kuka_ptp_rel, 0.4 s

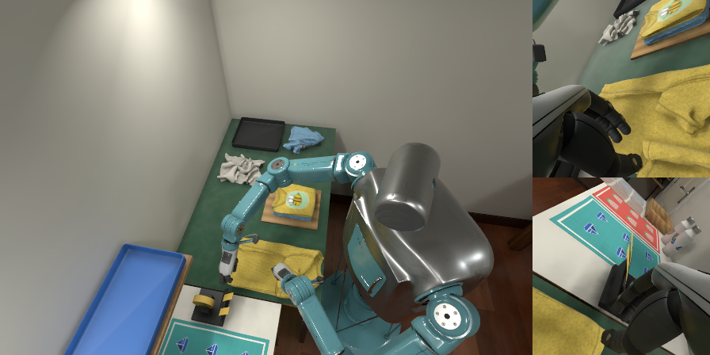R joints 71 36 -74 79 78 -50 -15, 585 -141 82, 0 0 -100, 61 79 0, 22, tips 15 28 124, 21 65 125, 4 66 125. L joints 56 18 -66 109 50 -71 5, 402 -54 103, 0 0 -100, -33 94 0, 27, tips 15 -26 124, 21 -68 125, 4 -68 125. Torso joints 298. Base. Camera 507 304 1195, -12 -61 -78, -96 26 -5

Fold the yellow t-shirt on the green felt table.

R: PTP_REL {A1 -0.26, A2 -1.67, A3 -0.03, A4 -2.57, A5 1.10, A6 -0.15, A7 -2.63}
R: GRIP(22.4)
L: PTP_REL {A1 -2.91, A2 -0.72, A3 -0.36, A4 1.43, A5 -8.79, A6 -1.47, A7 9.51}
L: GRIP(27.4)
